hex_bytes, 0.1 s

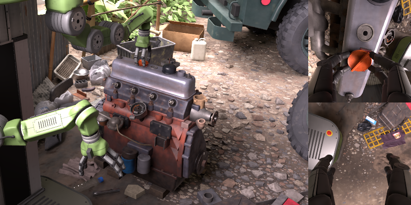R -139 870 1172, 21 97 14, 96 -18 -22, 126, tips 18 -74 147, 18 74 147, -18 74 147, -18 -74 147. L -18 762 1986, 0 100 0, -34 0 -94, 44, tips 19 30 146, 18 -30 146, -18 -30 146, -18 29 146. Camera 872, 2 45 89, 100 -5 0

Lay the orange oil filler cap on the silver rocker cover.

800800800800800800000800800800800800800800800800800800800800800800800800800A4D80688B8217FA74382D7FA74382E7FA8B7828
